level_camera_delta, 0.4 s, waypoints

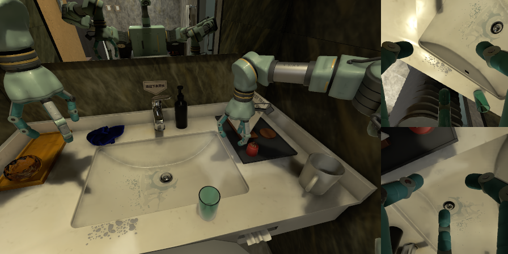R 162 386 475, -1 100 0, -65 -1 -76, 60, tips 0 -38 146, 33 19 147, -33 19 147. L -326 250 334, 1 100 0, 16 0 99, 88, tips 0 52 147, 45 -26 147, -45 -26 147. Base. Head -10 36. Camera 503, 0 59 81, 100 0 0

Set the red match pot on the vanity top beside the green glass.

R590506519500508499501t500500500i500500500m500501500 L501499500500500500501t500500501i500500500m499500500 B500500500
